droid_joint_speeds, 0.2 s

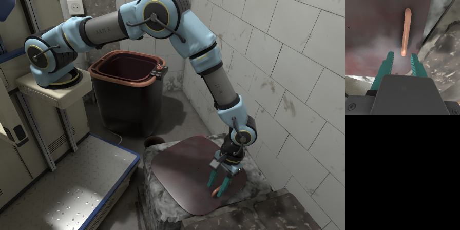R joints 83 60 -4 83 -9 43 -51, 163 -729 53, -16 8 -98, -45 -89 0, 33. Torso joints 379. Camera -300 -754 702, 71 31 -63, 44 -90 6

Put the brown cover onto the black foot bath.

[0.00, 0.16, -0.01, -0.04, -0.01, -0.13, 0.03, 0.58, 0.000]
